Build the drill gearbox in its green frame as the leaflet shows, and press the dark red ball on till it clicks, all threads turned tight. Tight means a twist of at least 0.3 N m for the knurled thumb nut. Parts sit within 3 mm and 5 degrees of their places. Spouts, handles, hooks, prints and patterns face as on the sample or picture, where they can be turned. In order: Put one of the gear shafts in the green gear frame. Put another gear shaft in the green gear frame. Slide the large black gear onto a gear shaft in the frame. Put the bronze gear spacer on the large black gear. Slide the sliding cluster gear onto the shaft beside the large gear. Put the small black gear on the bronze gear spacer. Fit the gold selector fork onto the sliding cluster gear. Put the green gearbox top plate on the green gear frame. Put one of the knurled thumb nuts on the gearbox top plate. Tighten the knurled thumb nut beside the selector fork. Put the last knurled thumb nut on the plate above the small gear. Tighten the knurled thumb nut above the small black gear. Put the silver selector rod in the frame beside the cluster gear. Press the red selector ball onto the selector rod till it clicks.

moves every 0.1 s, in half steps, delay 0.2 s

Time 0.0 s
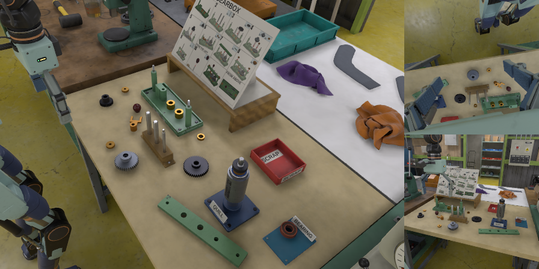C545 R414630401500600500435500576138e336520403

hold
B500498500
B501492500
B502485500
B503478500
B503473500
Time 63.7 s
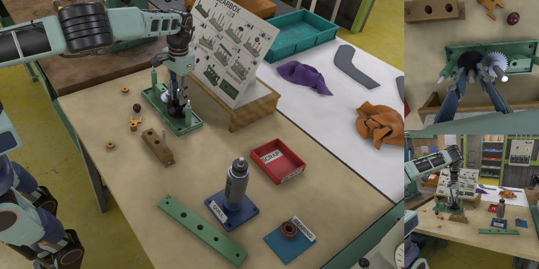C545 R485680477500600500428500569033e443581404

R500494500
R500476500
R496452498500496500500
R490432496500490500500
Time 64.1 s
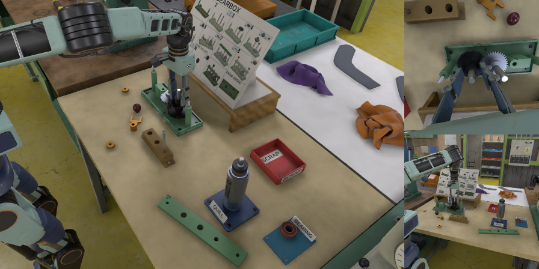C545 R485679477500600500428500569042e443580404

R480424492500480500500
R464432484500470500500
R446456478498466500500
R434484474500464500500
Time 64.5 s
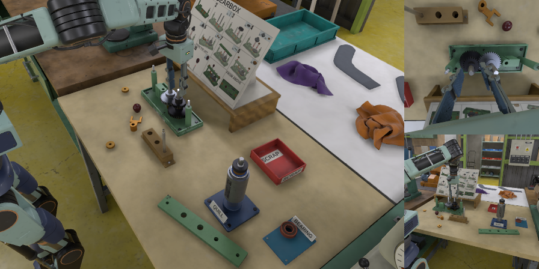C545 R481664476500600501420500561042e439571399

R432510472500464502500
R432528470500462502500
R434540474500462502500
R438546476498464502500
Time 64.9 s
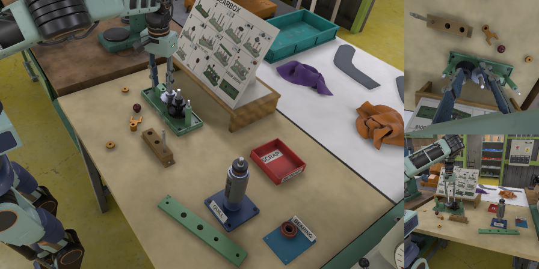C545 R467662469501600500407501537042e435566390

R444552476498464502500
R446558476500464502500
R450556478500466502500
R454556480500472500500
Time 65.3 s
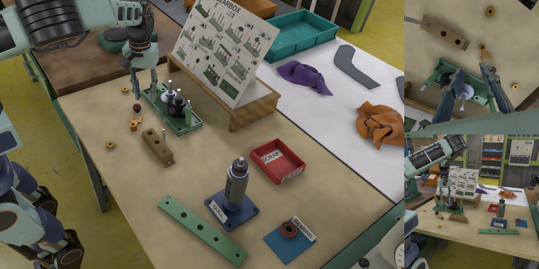C545 R454673464500600500400500510042e435569385

R460554484500478500500
R476544490
R490532496500496502500
hold
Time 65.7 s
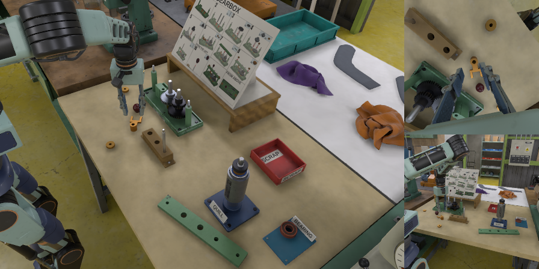C545 R445685460500600500400500490042e437573383

R500504500
hold
hold
R500514500
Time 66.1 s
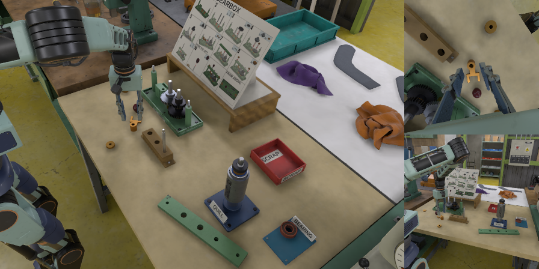C545 R445688460500600500401500490042e438574383

R500528500
R500538502500500498500
R498542502
R500536500
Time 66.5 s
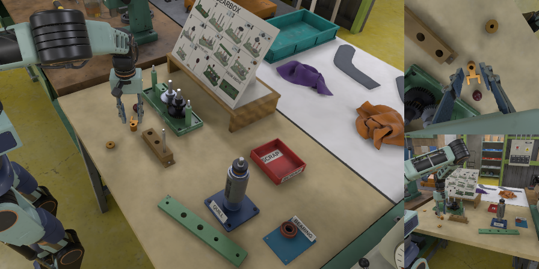C545 R445693460500600500401500490042e439577385

R500526500
R500512500
hold
hold
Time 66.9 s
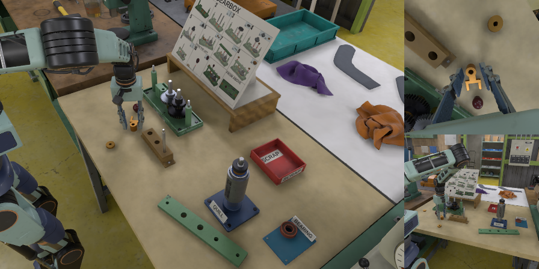C545 R444699460500600500401500490042e441580386

hold
R500500500500500500472
hold
hold
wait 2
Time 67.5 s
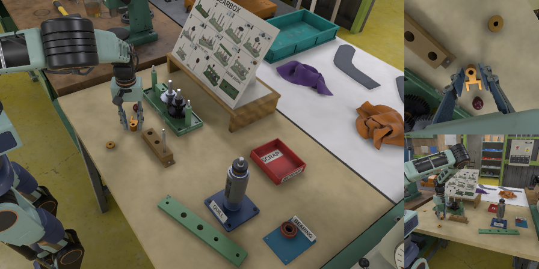C545 R444699460500600500401500490027e441580386

hold
hold
hold
R500488502
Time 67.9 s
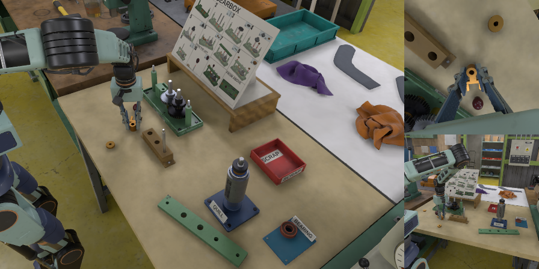C545 R444699460500600500401500490023e441580386

R500468502500502500500
R504446510500516500500
R510428520500536502500
R514422530500556502500
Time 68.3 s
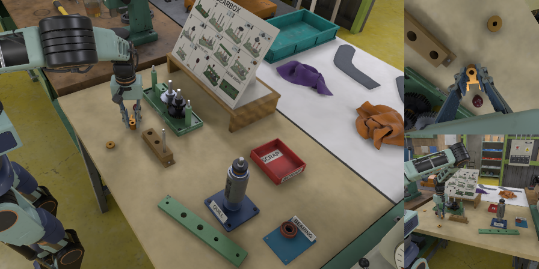C545 R445694460500600500400500492023e439576386

R516428538500570500500
R520434544500578500500
R520440548500578500500
R522444548500578500500
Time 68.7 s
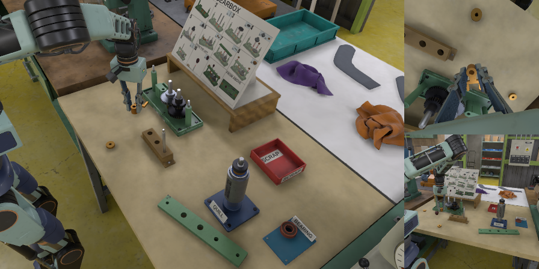C545 R448678467500600500407500536023e436567391

R522444552500580500500
R524448554500580500500
R526454556500580498500
R526458558500580498500
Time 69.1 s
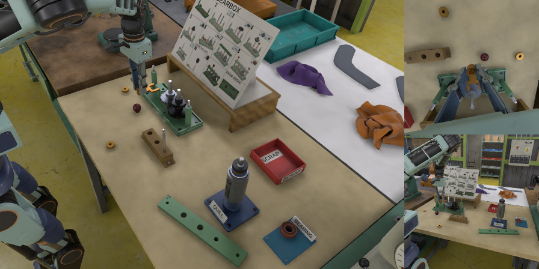C545 R452666478499600499442500582023e434561401

R526462562502580498500
R530470564502578498500
R532482568500578498500
R528506564500580498500e506528562
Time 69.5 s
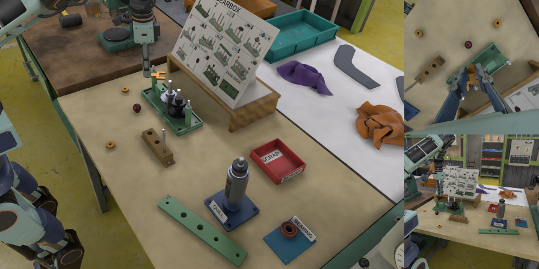C545 R458657491499600500498500600023e432559414

R524536554502580498500e518546548
R518562536502572498500e522554532
R510572518502558498500e522550516
R502568508502542498500e516538508
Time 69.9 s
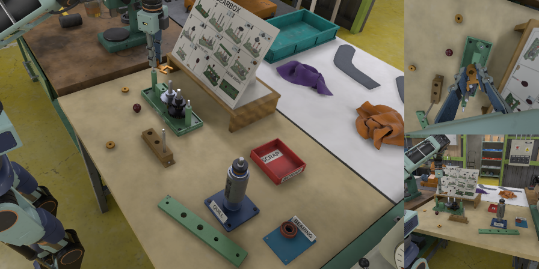C545 R463661504499600500554501584023e435568426

R500552502502522500500
R500532498500508500500
hold
hold
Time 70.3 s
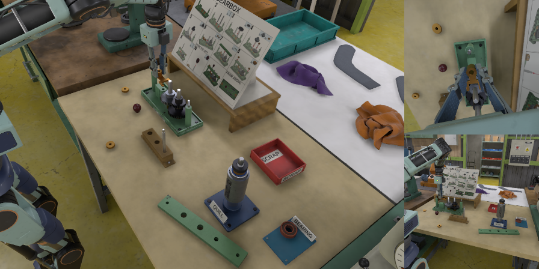C545 R464674506499600500574500568023e437574427

hold
R500500500
hold
R500504500500498500500
R500508500500496500500
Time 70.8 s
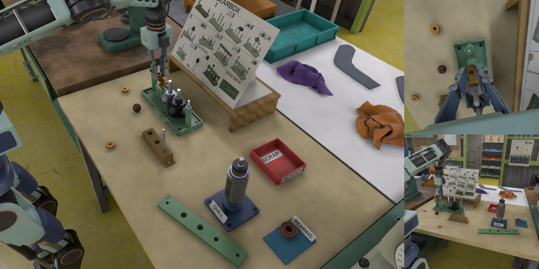C545 R464675505500600500574500567023e437574427

R500510500500496500500
R500510500
R500510500500498500500
R500510500
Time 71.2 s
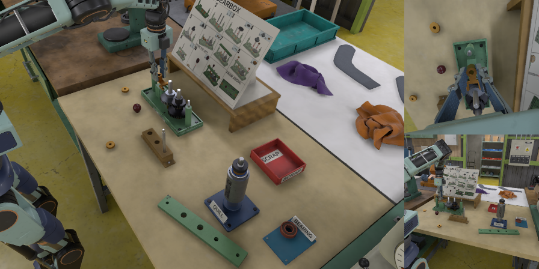C545 R464677505500600500572500569023e438575427

R500510500
R500510500
R498510502
R498510502
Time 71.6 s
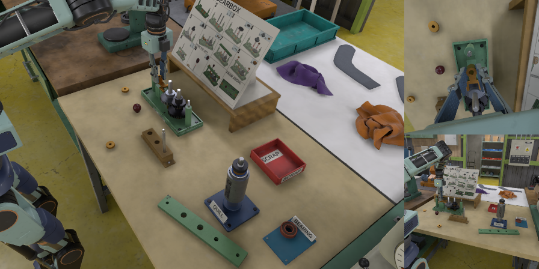C545 R464679505500600500572500570023e438577428

R500510500
R500510498
R500510500
R500510500
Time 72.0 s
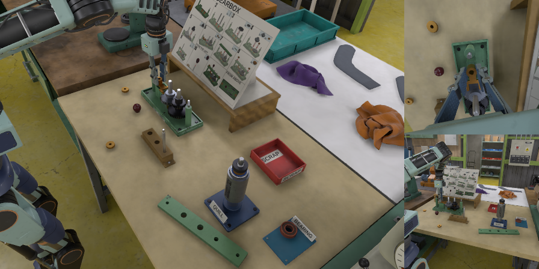C545 R464681505500600500572500570023e438578428

R504506496
R506502492
R506502490
R506502492
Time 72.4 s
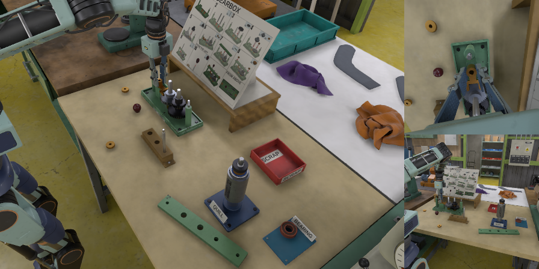C545 R465683505500600500572500570023e439578428

R506502492
R506502492
R506502490
R506502492
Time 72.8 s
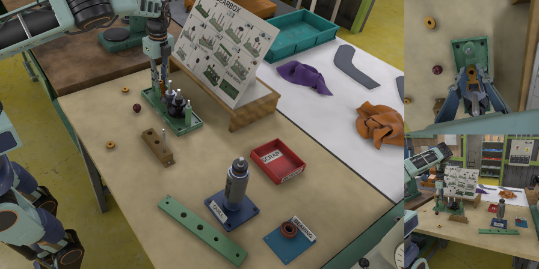C545 R466683503500600500572500570023e439578427

R506502492
R506502492
R506502492
R506502492
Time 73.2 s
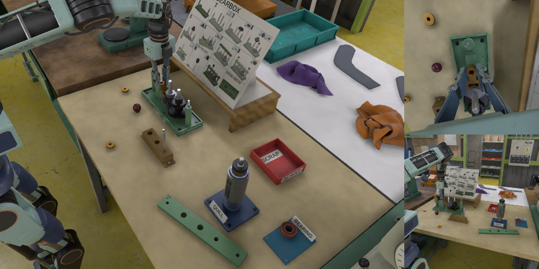C545 R467683501500600500572500570023e439578425

hold
hold
hold
R500502502
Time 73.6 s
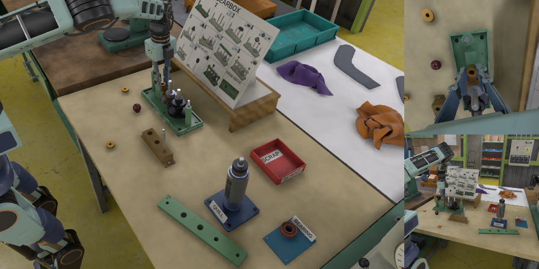C545 R468683500500600500572500570023e440578424

R502502504
hold
hold
hold
R500502500500500500540
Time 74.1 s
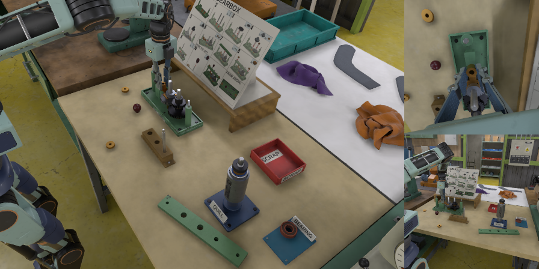C545 R468683501500600500572500570023e440578425

R500502500500500500540
R500502500500500500539
hold
hold
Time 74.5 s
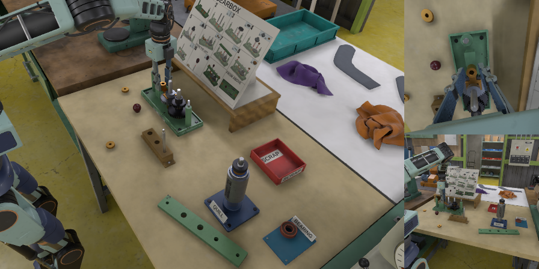C545 R468683501499600500572500570047e440579425

hold
R500488500
R500468500
R500444498
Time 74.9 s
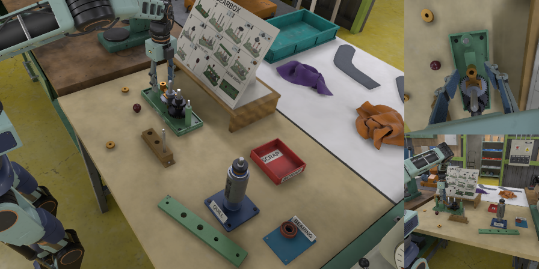C545 R468682501499600500572500570063e439578425

R502426494
R506418476
R512422450500498500500
R520440424
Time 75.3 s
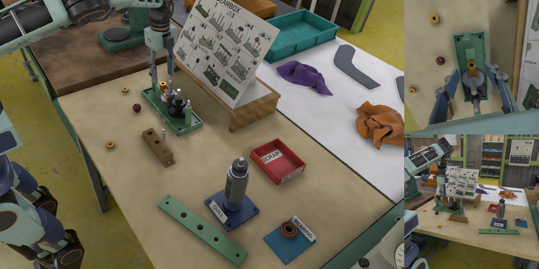C545 R469668498500600500572500570063e437570421

R526460406500498500500
R528480396500496502500
R528494396
R530502396498498500500
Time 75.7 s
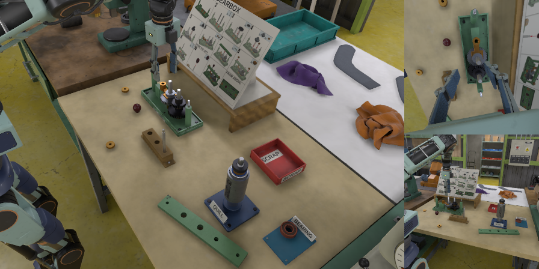C545 R474658479500600501570499571063e434562404

R530504394498496500500
R528506394
R528510394500496500500
R528512396
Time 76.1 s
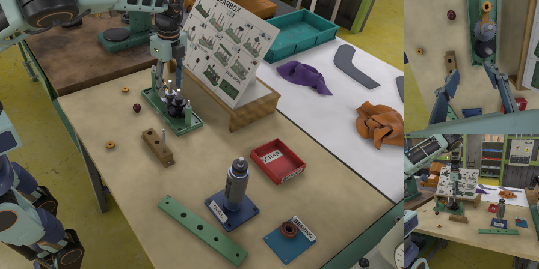C545 R480659456500600501569500573063e432560389

R528514396498498500500
R528516396498496502500
R528520396
R528522396500498500500
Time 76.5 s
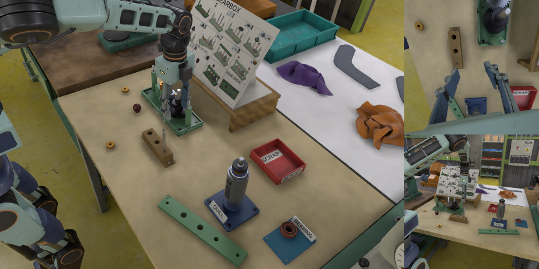C545 R487662434500600500567500575063e428561375

R528524396498496498500
R528526396498496500500
R528528398500496500500
R528530396
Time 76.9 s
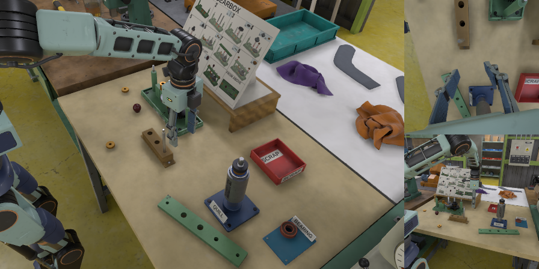C545 R493667412500600500565500576063e425565364

R528530396498498500500
R528532398498496500500
R528534400
R528536398500498498500
